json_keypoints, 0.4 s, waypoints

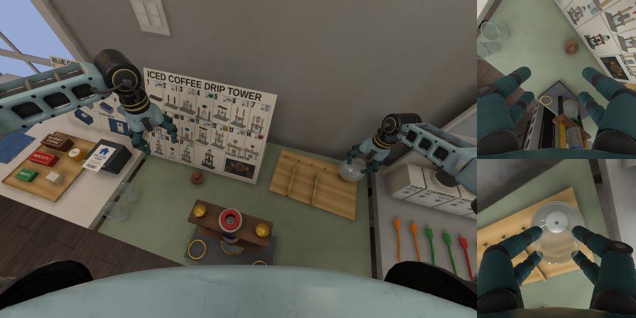R 495 -469 868, 0 0 -100, -69 -72 0, 35, tips 19 -25 131, 19 27 131, -19 29 131, -19 -27 131. L 464 238 1052, 0 0 -100, 50 -87 0, 62, tips 19 39 131, 19 -39 131, -19 -39 131, -19 39 131. Base. Head 0 58. Camera 123 -1 1497, 53 0 -85, 0 -100 0
{"right": {"points": [494.8, -469.9, 988.0, 514.1, -449.5, 868.2, 475.9, -489.5, 867.9], "thumb": [18.7, -24.8, 130.5], "index": [18.6, 26.7, 131.0], "middle": [-18.6, 28.5, 131.0], "ring": [-18.6, -26.8, 130.7]}, "left": {"points": [464.2, 238.1, 1172.1, 484.4, 202.6, 1052.0, 443.2, 273.7, 1052.2], "thumb": [18.9, 39.1, 130.7], "index": [18.6, -39.2, 130.9], "middle": [-18.6, -39.1, 130.9], "ring": [-18.6, 39.1, 131.0]}, "base": [0.0, 0.0, 0.000], "head": [0.001, 1.012]}

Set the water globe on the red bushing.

{"right": {"points": [492.0, -464.8, 1032.7, 506.5, -449.6, 912.8, 478.3, -479.1, 912.6], "thumb": [18.2, -8.7, 125.2], "index": [18.6, 2.0, 122.2], "middle": [-18.6, 2.6, 122.3], "ring": [-18.6, -2.7, 122.1]}, "left": {"points": [464.4, 238.2, 1172.1, 484.7, 202.4, 1052.0, 443.2, 273.9, 1052.2], "thumb": [18.9, 39.3, 130.7], "index": [18.6, -39.5, 130.9], "middle": [-18.6, -39.4, 130.9], "ring": [-18.6, 39.2, 131.1]}, "base": [-0.2, 0.1, 0.000], "head": [-0.001, 1.010]}
